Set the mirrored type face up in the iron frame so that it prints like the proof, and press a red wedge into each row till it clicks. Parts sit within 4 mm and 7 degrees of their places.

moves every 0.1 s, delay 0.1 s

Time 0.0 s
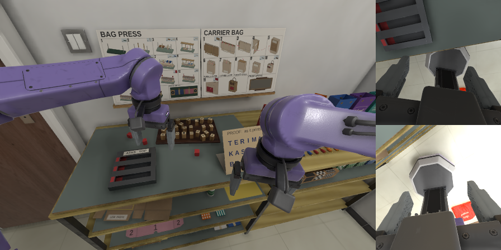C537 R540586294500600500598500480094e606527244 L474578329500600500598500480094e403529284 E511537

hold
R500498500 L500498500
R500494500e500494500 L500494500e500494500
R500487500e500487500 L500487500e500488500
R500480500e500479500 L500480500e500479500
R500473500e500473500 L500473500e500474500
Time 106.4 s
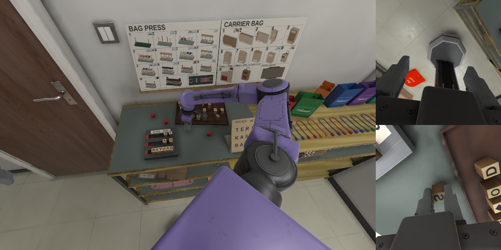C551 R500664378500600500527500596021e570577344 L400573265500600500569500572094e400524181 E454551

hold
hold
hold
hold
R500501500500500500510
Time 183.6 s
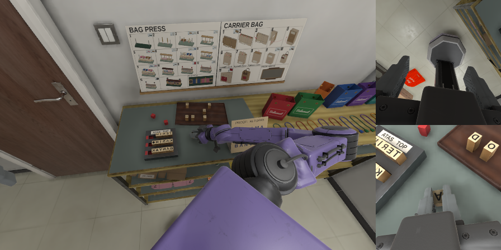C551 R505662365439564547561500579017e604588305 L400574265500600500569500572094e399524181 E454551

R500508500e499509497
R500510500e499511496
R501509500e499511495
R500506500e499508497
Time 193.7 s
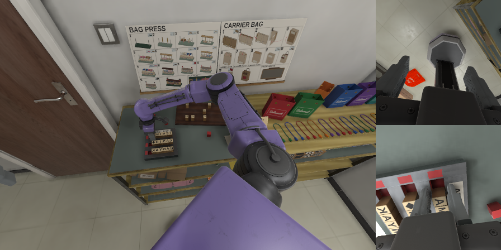C551 R451663362499600500488500599031e528575351 L400574265500600500569500572094e400524181 E454551

R500494500
R500485500e504496501
R503476507500498500500e508493502
R509471518500495500500e513493502
R517476534500492499500e516495502
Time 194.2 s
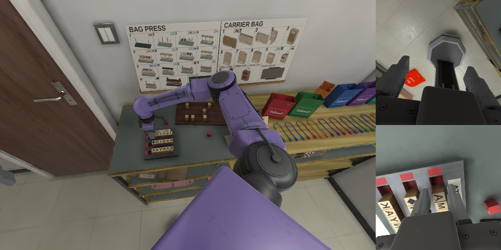C551 R452658363499600500486500599031e530574351 L400574265500600500569500572094e400524181 E454551

R524487550500489500500e514501502
R528501558500487499500e511507501
R528512560500487500500e506512501
R524517552500489500500e502514500
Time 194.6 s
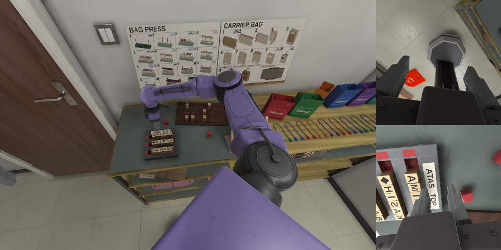C551 R459655378500600500474500597031e534574351 L400574265500600500569500572094e400524181 E454551

R520520542500491500500
R514516529501494500500
R508511517501496500500
hold
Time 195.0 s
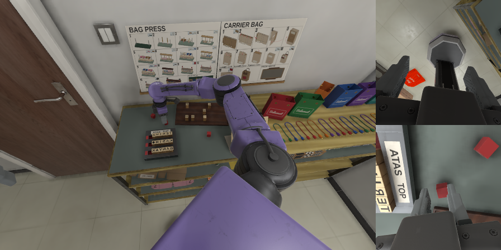C551 R464661389500600500467500594031e534578351 L400574265500600500569500572094e400524181 E454551

hold
hold
hold
R500504499
R500507499
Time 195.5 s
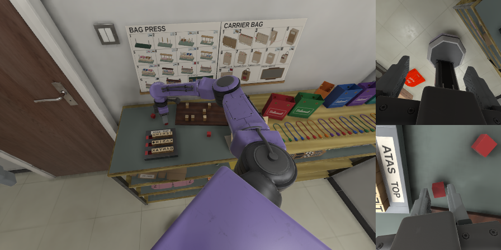C551 R465661390500600500466500594031e534578351 L400574265500600500569500572094e400524181 E454551

R500511499
R500513500
R501513500
R500511500
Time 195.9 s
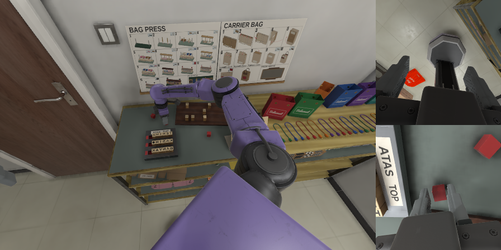C551 R465665390500600500466500594031e533580351 L400574265500600500569500572094e400524181 E454551

R500507500
hold
hold
hold
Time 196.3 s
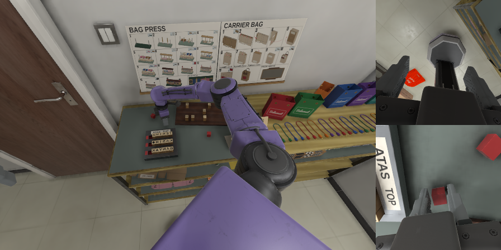C551 R465667390500600500466500594031e532581351 L400574265500600500569500572094e400524181 E454551

hold
R500500500500500500469
hold
hold
hold
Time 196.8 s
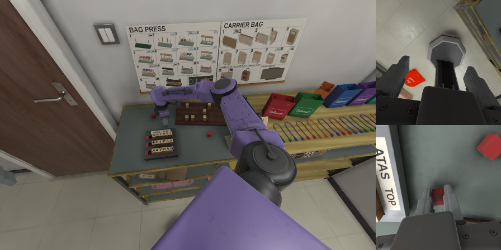C551 R465667390500600500466500594021e532581351 L400574265500600500569500572094e400524181 E454551

R500495499
R499486498500501500500
R494477491500502500500
R485470479500505500500
R476468465500508500500e497484501
